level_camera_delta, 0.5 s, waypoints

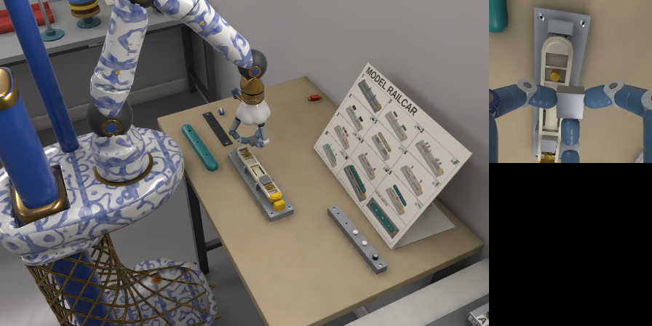R -3 854 1028, -1 100 1, 100 1 4, 25, tips 0 -22 134, 19 11 134, -15 9 131. Base. Camera 950, -2 67 74, 100 3 0

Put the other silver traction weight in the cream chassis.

R493534470499510501485t500503498i496495497m500500500 B500500500
